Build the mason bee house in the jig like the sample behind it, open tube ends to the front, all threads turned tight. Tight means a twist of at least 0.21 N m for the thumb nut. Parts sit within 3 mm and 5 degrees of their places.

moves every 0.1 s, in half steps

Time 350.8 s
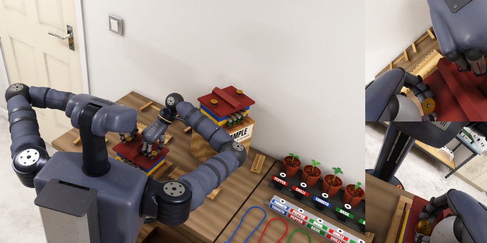C537 R493761537500600500425500434022t515528624i523565625m506565624r490541564l479539558e564727503 L465761557500600500441500419022t514473624i523435625m506436624r490460564l479461557e369706542

Rt500511497i500494499m500494499r500500497l501500497 Lt502489497i500504499m500504499r500500497l500500498
Lt502489498m500503500r500500497l500500498
R498498499500502500500r500500497l500500498 L502498501500504500500r500500497l500499498
R500498500500514500500t500510498i499497499m500496499r500500497l500500498 L502498501500514500500r500500497l501499498
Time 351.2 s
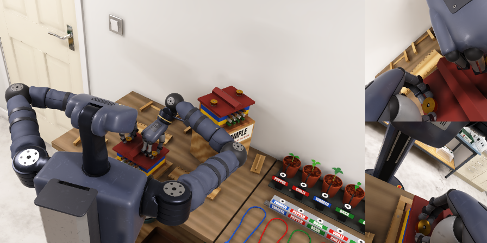C537 R493761537500600499425500434020t515528624i524563625m506563625r490540561l479539555e564727503 L465761557499600500440500420020t514472624i524436625m506437624r490460560l479460555e369706542

R500500500500532500500t500508498i499498499m500498499l500500498 L502498501500530500500l500499498
R500500500501558498500r500501497l500501498 L502500501500554500500r500499498l500499498e471504487
R500500500501578498500 L502500501498576499500l500499498
R501500498502586501500e552488445 L500498500499582497500r499499498
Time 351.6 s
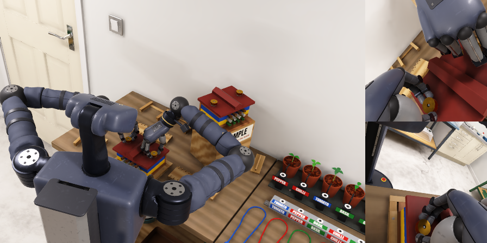C537 R493761537501600500405501467021t514528624i524564625m506564625r491541557l479540552e571727497 L465761557499600500415499447020t515471624i524436625m506437624r491459558l479459552e364707540

R501500498501586503500r499501499l500501499 L500500500499582497500r499499499l500499499
R501498498500586500500t502509498i499497499m500497499 L502500501500582500500e506518507
R500498500500588500500t503510498i499496499m500496499r499501499l500501499 L502500501500584500500t500489497i499505499m500504499r500498499
R500500500500590500500t503511498m500495499r500501499l500501499 L501500498500586500500e534522519
